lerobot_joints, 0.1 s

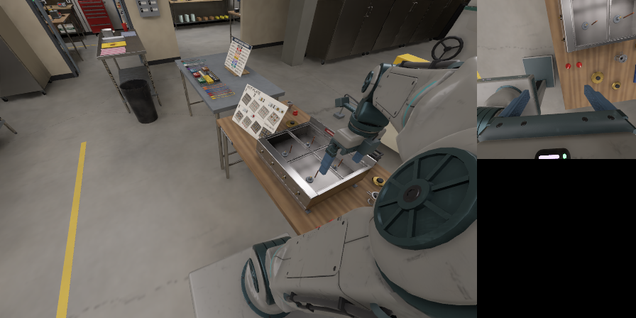R joints 8 -17 -43 119 -12 74 -46, 210 -271 481, 0 0 -100, 0 -100 0, 110. Torso joints 603. Base. Head -21 46. Camera -1 121 855, 64 -25 -72, -36 -93 0
{"j1.pos": 7.8, "j2.pos": -16.6, "j3.pos": -43.1, "j4.pos": 118.6, "j5.pos": -11.7, "j6.pos": 74.0, "j7.pos": -46.3, "grip.pos": 100, "t1.pos": 602.7, "forward.pos": 0.0, "left.pos": 0.0, "turn_left.pos": 0.0, "pan.pos": -21.3, "tilt.pos": 46.3}

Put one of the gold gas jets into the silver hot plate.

{"j1.pos": 7.7, "j2.pos": -16.6, "j3.pos": -43.0, "j4.pos": 118.6, "j5.pos": -11.7, "j6.pos": 74.0, "j7.pos": -46.3, "grip.pos": 100, "t1.pos": 602.7, "forward.pos": -8.8, "left.pos": 0.5, "turn_left.pos": -6.6, "pan.pos": -21.3, "tilt.pos": 46.3}
